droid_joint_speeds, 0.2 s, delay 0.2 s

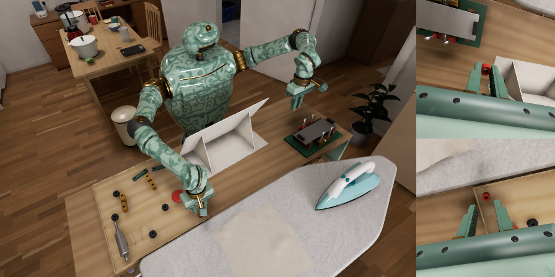R joints 115 34 -113 58 -103 100 -11, 643 -314 80, -1 1 -100, 2 -100 -1, 31. L joints 138 40 -108 89 -103 119 8, 526 231 247, 0 0 -100, 3 -100 0, 16. Torso joints 240. Base. Camera 1049 -446 889, -63 30 -72, 49 87 -6

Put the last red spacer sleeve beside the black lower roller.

[-0.08, 0.05, 0.02, 0.09, -0.01, -0.11, 0.10, 0.71, 0.00, 0.00, 0.00, 0.00, 0.00, 0.00, 0.00, 1.00, 0.000, 0.000, 0.000, 0.00]
